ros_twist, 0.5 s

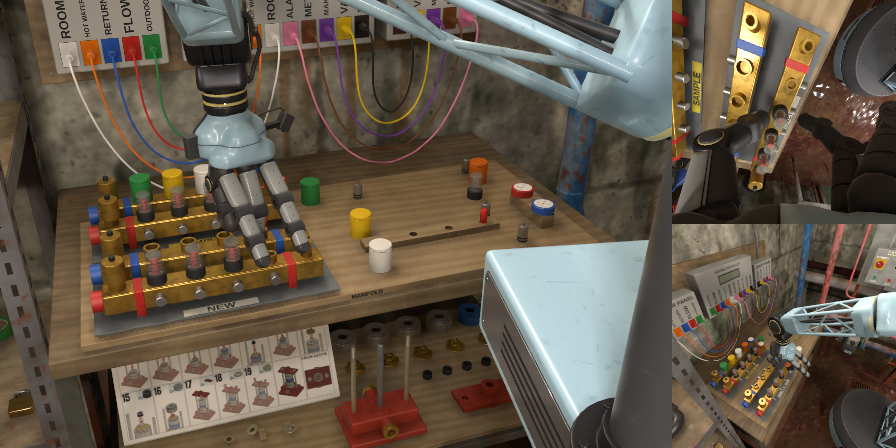R 598 463 129, -4 -2 -100, -87 -49 5, 38, tips 0 -32 176, 30 122 160, 0 30 178, -30 123 159. Camera -328 396 630, 88 -7 -48, -9 -100 -2

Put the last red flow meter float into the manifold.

twist: {linear: {x: 0.069, y: -0.181, z: -0.001}, angular: {x: -0.01, y: 0.00, z: 1.34}}
gripper: {position: 0.037}
thumb: {thumb_x: 0.000, thumb_y: 0.000, thumb_z: 0.000}
index: {index_x: 0.000, index_y: 0.000, index_z: 0.000}
middle: {middle_x: 0.000, middle_y: -0.002, middle_z: 0.000}
ring: {ring_x: 0.000, ring_y: 0.002, ring_z: -0.002}
